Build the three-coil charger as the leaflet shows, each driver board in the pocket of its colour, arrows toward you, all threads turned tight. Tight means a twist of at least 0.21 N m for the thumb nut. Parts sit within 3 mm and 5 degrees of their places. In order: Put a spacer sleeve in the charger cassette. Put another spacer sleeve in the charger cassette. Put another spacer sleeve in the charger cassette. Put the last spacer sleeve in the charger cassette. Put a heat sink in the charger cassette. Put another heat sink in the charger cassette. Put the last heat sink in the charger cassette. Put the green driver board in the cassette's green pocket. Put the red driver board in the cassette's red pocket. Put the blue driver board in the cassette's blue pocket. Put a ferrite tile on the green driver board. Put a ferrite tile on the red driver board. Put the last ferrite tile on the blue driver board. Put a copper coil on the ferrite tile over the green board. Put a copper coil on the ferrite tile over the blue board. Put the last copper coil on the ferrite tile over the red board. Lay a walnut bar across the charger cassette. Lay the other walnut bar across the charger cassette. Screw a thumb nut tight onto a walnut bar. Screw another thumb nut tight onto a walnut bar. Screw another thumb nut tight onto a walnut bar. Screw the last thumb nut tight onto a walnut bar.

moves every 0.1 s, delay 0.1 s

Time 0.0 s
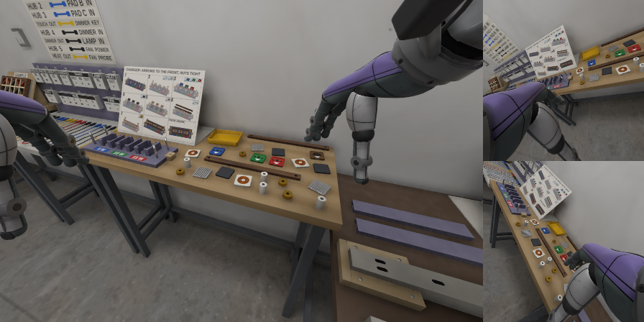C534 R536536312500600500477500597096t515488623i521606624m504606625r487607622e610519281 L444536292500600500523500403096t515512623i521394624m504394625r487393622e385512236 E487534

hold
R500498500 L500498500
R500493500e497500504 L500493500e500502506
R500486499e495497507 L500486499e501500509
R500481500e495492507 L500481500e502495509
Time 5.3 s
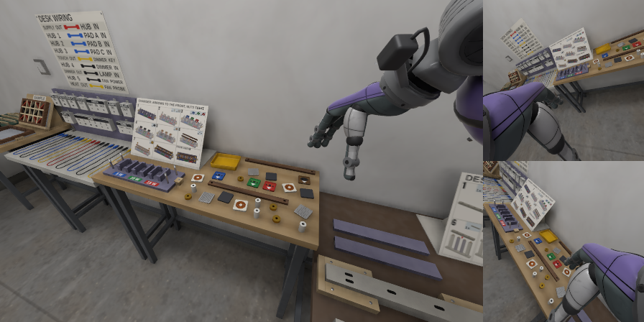C534 R545547325483598492486506599096t515488623i521606624m504606625r487607622e613543280 L405537247500600500523500403096t515512623i521394624m504394625r487393622e392535168 E487534

R523513504499506503500e518501472
R523511504500505501500e517494471
R523509504500504500500e516490471
R521507503501504499500e513485473
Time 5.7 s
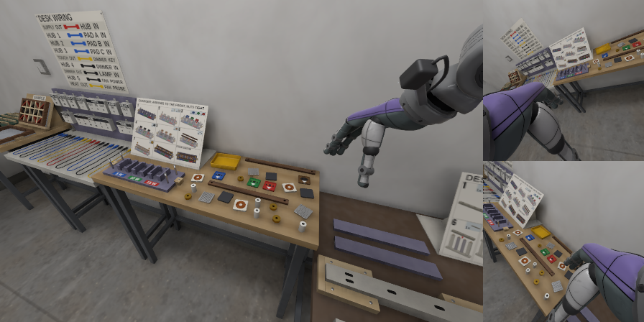C534 R555552327479598493493506600096t515488623i521606624m504606625r487607622e620541268 L405537247500600500523500403096t515512623i521394624m504394625r487393622e392535168 E487534

R519506503502503498500e510481475
R515503504502501496500e508477480
R510501504502500495500e504476485
R506500505503499495500e502471489 Le502498497
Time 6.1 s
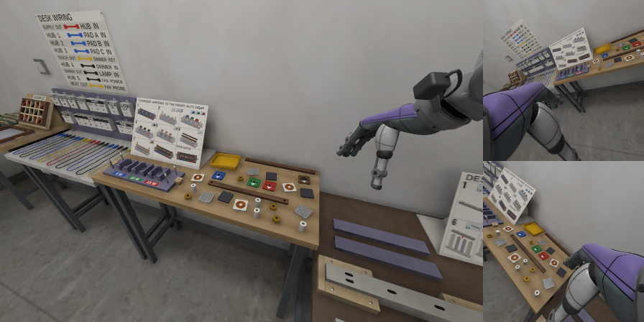C534 R561554329484599496496503600096t515488623i521606624m504606625r487607622e624531259 L405537247500600500523500403096t515512623i521394624m504394625r487393622e392535168 E487534

R502501505502497494500e500473493
R497501506502495494500e497473498
R493500506502494495500e495475501
R491500505502494496500e494477503
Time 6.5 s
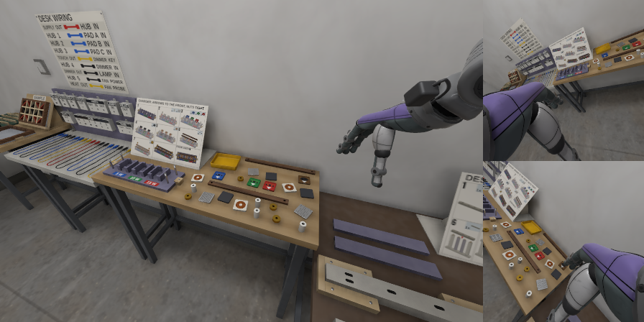C534 R561554331493600499490501599096t515488623i521606624m504606625r487607622e623518257 L405537247500600500523500403096t515512623i521394624m504394625r487393622e392535168 E487534

R489502505501494496500e494482506
R489502504501495497500e493484507
R489503503501495497500e494489507
R490502502501495498500
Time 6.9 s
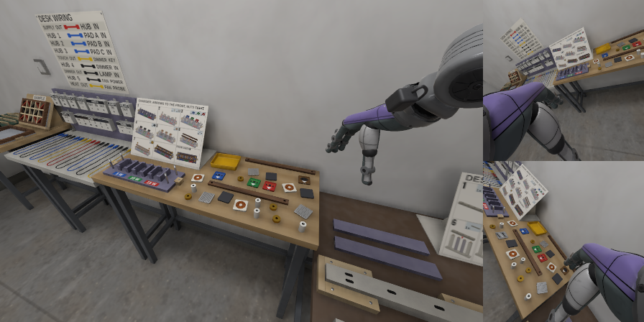C534 R556555333499600500481500598096t515488623i521606624m504606625r487607622e620511260 L405537247500600500523500403096t515512623i521394624m504394625r487393622e392535168 E487534

R492502502500496499500
R495500501
hold
R500500500500500500500
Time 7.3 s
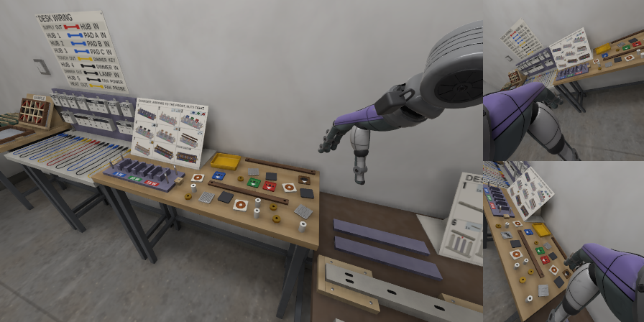C534 R554555333500600500477500597096t515488623i521606624m504606625r487607622e618508262 L405537247500600500523500403096t515512623i521394624m504394625r487393622e392535168 E487534

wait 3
E490508
E466526
E441546
E428556
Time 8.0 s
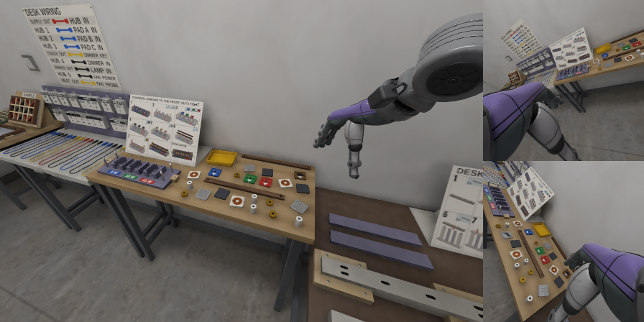C537 R546554338500600500470500595096t515488623i521606624m504606625r487607622e615507271 L404535240500600500530500405096t515512623i521394624m504394625r487393622e397533160 E483537

E438548
hold
hold
hold
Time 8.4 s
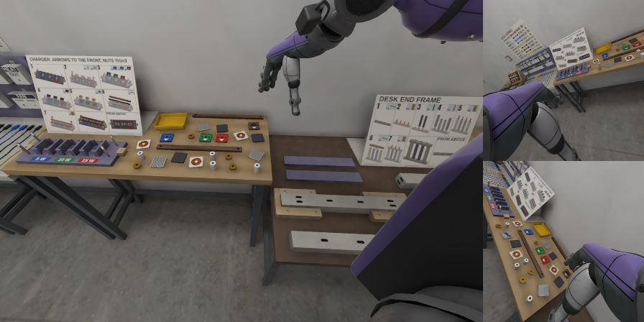C548 R518550347500600500448500585096t515488623i521606624m504606625r487607622e602503299 L404532218500600500552500415096t515512623i521394624m504394625r487393622e416530139 E469548

hold
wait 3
B501501500
B503503500
B506506499
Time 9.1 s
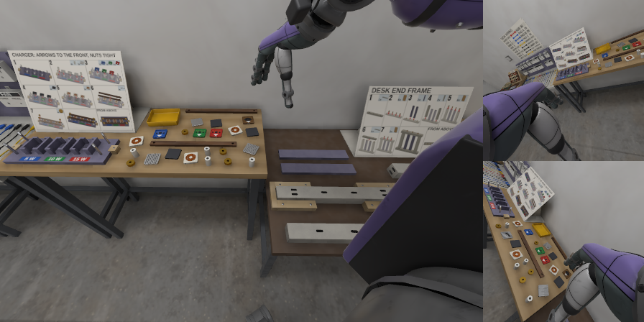C549 R517550347500600500447500585096t515488623i521606624m504606625r487607622e601503300 L404531217500600500553500415096t515512623i521394624m504394625r487393622e417530138 E468549

B509509498
B512512498
B515515498
B518519497
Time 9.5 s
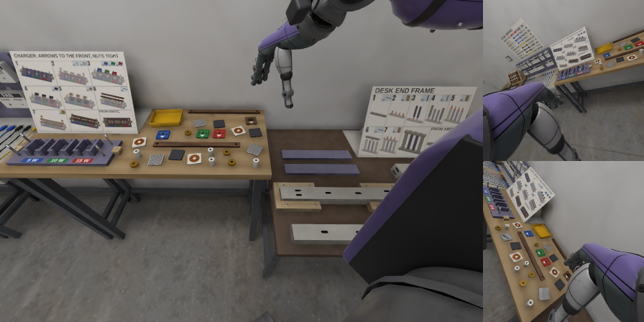C549 R517550347500600500447500585096t515488623i521606624m504606625r487607622e600503301 L404531217500600500553500415096t515512623i521394624m504394625r487393622e416530139 E468549

B521522497
B524524496
B526526496
B529529496
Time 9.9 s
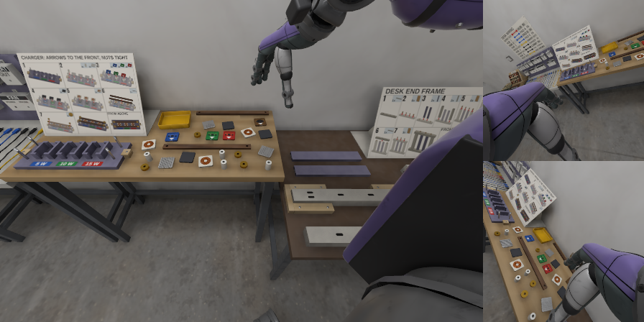C549 R517550347500600500447500585096t515488623i521606624m504606625r487607622e599503301 L404532217500600500553500415096t515512623i521394624m504394625r487393622e415530139 E468549

B531531495
B532532495
B534534495
B536536495
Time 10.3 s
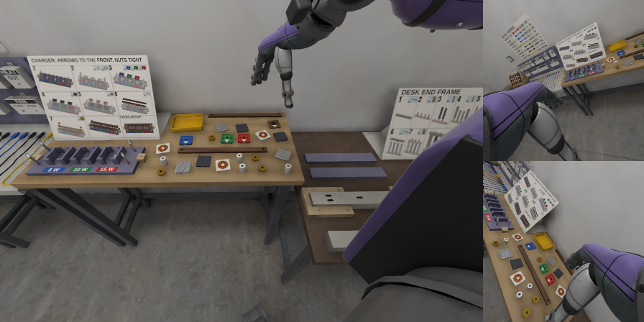C549 R517550347500600500447500585096t515488623i521606624m504606625r487607622e599503301 L404531217500600500553500415096t515512623i521394624m504394625r487393622e414530139 E468549

B536536494
B536537494
B537538494
B538538494
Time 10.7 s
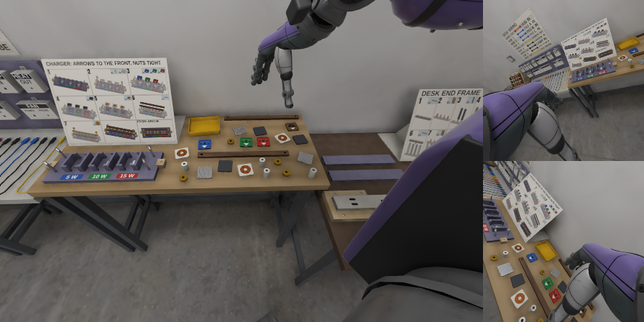C549 R517550347500600500447500585096t515488623i521606624m504606625r487607622e598503301 L404531217500600500553500415096t515512623i521394624m504394625r487393622e414530139 E468549

B538537494
B538538494
B537538494
B537537495
